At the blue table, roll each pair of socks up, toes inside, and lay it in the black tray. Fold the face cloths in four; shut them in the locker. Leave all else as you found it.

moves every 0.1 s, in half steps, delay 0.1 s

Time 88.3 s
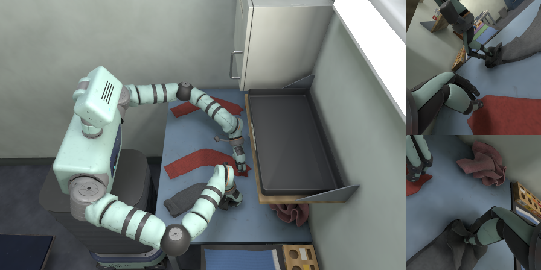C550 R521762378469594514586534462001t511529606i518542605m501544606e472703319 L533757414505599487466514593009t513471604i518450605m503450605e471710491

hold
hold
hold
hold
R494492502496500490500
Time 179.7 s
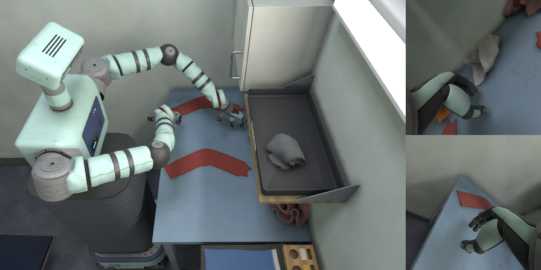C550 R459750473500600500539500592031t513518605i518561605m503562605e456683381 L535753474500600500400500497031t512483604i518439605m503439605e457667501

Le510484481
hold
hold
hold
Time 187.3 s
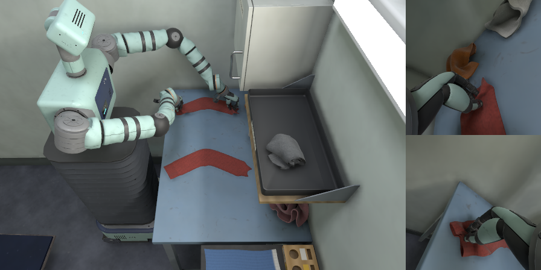C550 R459763515500600500539500592001t513531606i518544606m503545606e450693424 L533763515500600500400500496003t512469605i518450605m503457606e460668536

Rt501512496i499492497m500496498 Lt500494499i500504500m500505499
Rt502527490i497483493m501492495 L496500500t500493499i500507499m500501499
Rt505540480i496476487m501488492 Lt500497499i500507499
Rt506544475i496473484m502486491 Lm501501499
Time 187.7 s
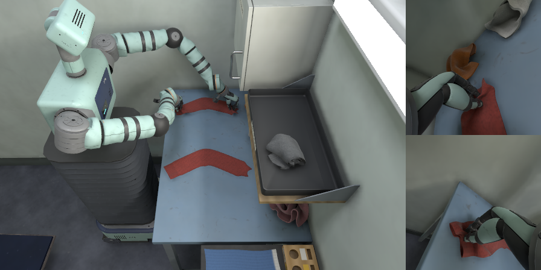C550 R459763515500600500539500592000t513531606i519543606m503543606e450693424 L533763515500600500400500496001t512469606i518454606m503457606e460668536

Li500507498
R498500498 Li500507498
Lt502483494i499509496m501506497
Lt504470486i498517491m501510494
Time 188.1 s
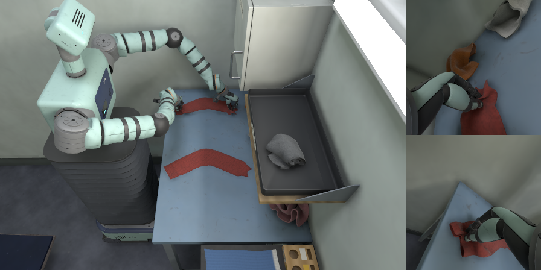C550 R459763515500600500539500592000t512532606i518543606m502543606e450693424 L533763515500600500400500496001t512471606i519457606m503457606e460668536

Lt506460477i497523486m501514492
hold
hold
hold
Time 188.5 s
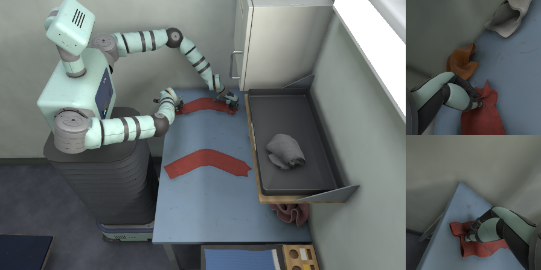C550 R459763515500600500539500592000t512532606i518543606m502543606e450693424 L532763515500600500400500496000t512469605i517457605m503457606e460668536

hold
Li498524486
hold
hold
hold
Rm502487492
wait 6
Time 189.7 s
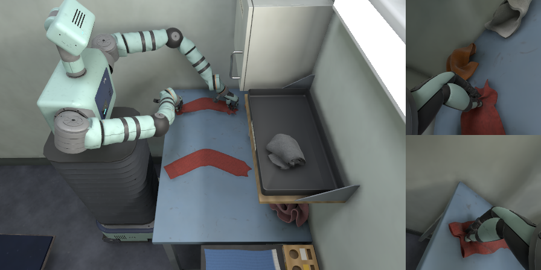C550 R459763515500600500539500592000t512532606i518543606m504543605e450693424 L532763515500600500400500496000t512469605i517457605m503457606e460668536

hold
hold
hold
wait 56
R499490486 L497490488
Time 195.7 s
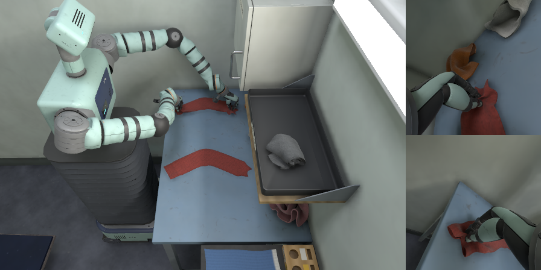C550 R459763515500600500539500592000t510532606i518541605m504545606e450693424 L532763515500600500400500496000t512469605i517457605m503457606e460668536

R499480474 L499480474
R499476470 L499474468
R499474466 L497472466
R499468456 L496468457
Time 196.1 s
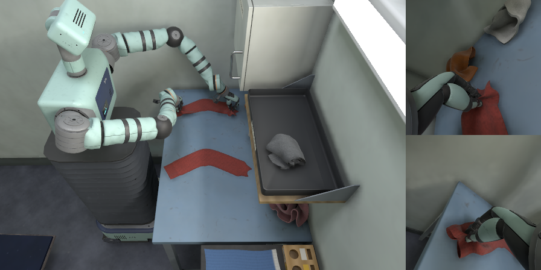C550 R459760511500600500539500592000t510532606i518541605m504545606e454692419 L533760511500600500400500496000t512469605i517457605m503457606e461666535

R498462445 L496462445
R498462439 L494460439
R498462438 L496460437e511474467
R498460439 L496460439e512474465
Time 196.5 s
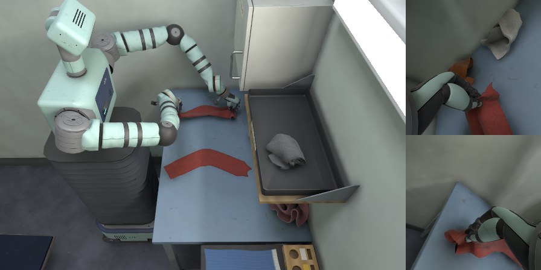C550 R459753500500600501539499592000t510532606i518541605m504545606e460688407 L532753500500600500400500496000t512469605i517457605m503457606e462661531

R500460440 L496460439e509478467
R500462440 L496460441e507480467
R498464443 L496464445e507484467
R497476466 L496476465
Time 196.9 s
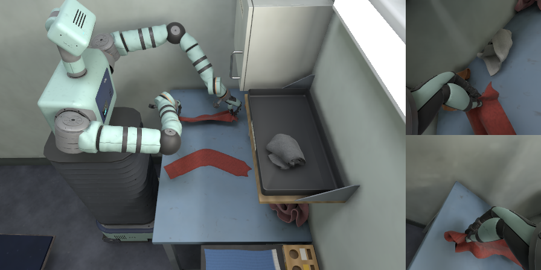C550 R460745487500600501539499592000t510532606i518541605m504545606e464683394 L532745486500600500400500496000t512469605i517457605m503457606e464655524

hold
L498496500
R498498500
hold
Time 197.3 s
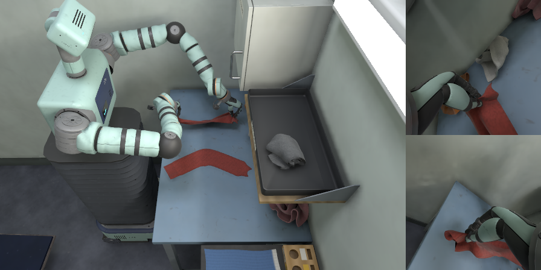C550 R460742482500600500539500592000t510532606i518541605m504545606e465680390 L532742482500600500400500496000t512469605i517457605m503457606e464654522

hold
hold
R496498500
hold
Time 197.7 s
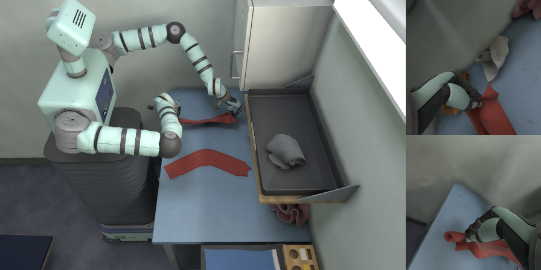C550 R459742482500600500539500592000t510532606i518541605m504545606e465680390 L532742482500600500400500496000t512469605i517457605m503457606e464654522

hold
hold
hold
B500493500
B500481500
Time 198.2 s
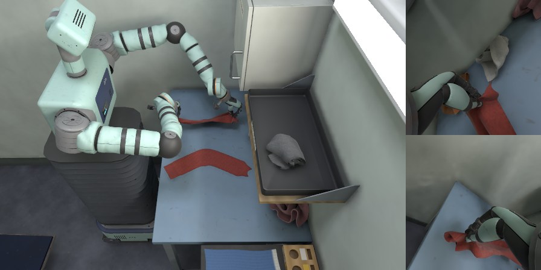C550 R459742482500600500539500592000t510532606i518541605m504545606e465680390 L532742482500600500400500496000t512469605i517457605m503457606e464654522

B500467500
B500455499
B500447499
B500443499
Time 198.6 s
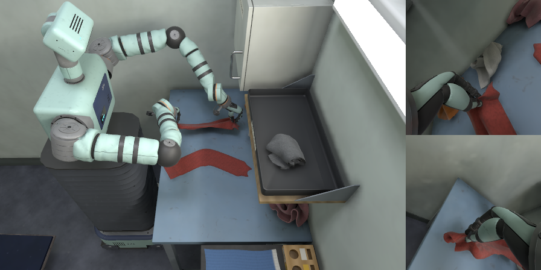C550 R459742470500600500539500592000t510532606i518541605m504545606e465680375 L532742469500600500400500496000t512469605i517457605m503457606e465654508

B500442499
R497498506 B500446500
B500455500
B500466499
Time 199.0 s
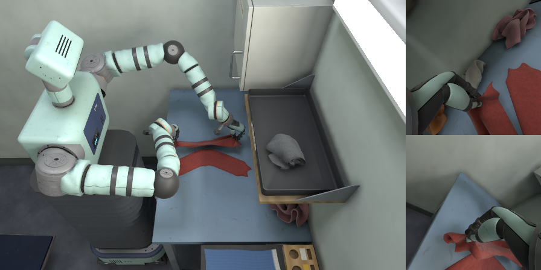C550 R460742443500600500539500592000t510532606i518541605m504545606e465680351 L532742443500600501400500496000t512469605i517457605m503457606e465654484

B500478499
hold
L497498508
hold
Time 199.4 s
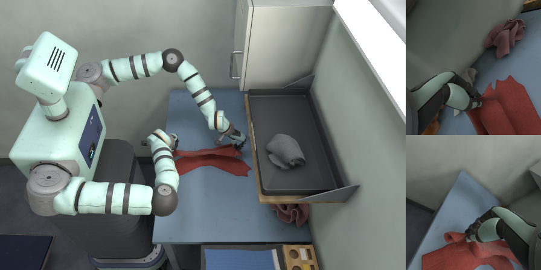C550 R460742432500600501539500592000t510532606i518541605m504545606e464680341 L532742432500600501400500497000t512469605i517457605m503457606e465654473

hold
hold
hold
hold
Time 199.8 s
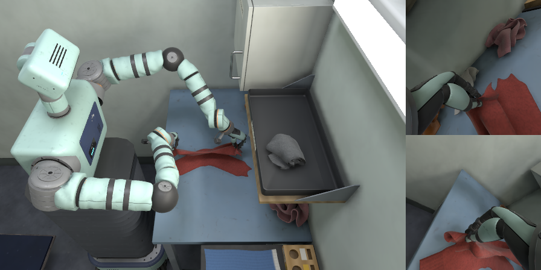C550 R460742434500600500539500592000t510532606i518541605m504545606e464680341 L532742433500600500400500497000t512469605i517457605m503457606e465654473

hold
hold
hold
hold
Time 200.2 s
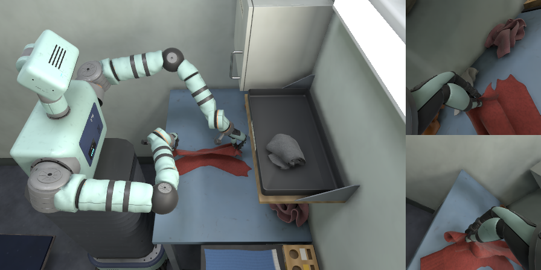C550 R460742433500600500539500592000t510532606i518541605m504545606e464680341 L532742433500600500400500497000t512469605i517457605m503457606e465654473

hold
hold
hold
R495498508 L495498508
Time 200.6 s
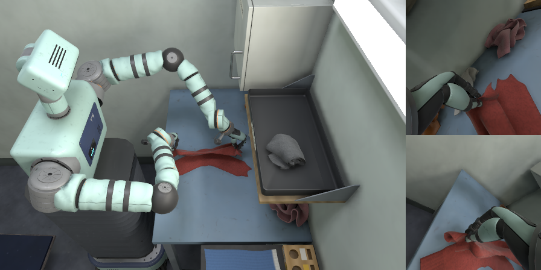C550 R460742433500600500539500592000t510532606i518541605m504545606e465680341 L532742433500600500400500497000t512469605i517457605m503457606e465654473

R492500515 L494500516
R490502519 L492500519
R490502519 L492500519
R490502519500500498500i497476486 L494500520
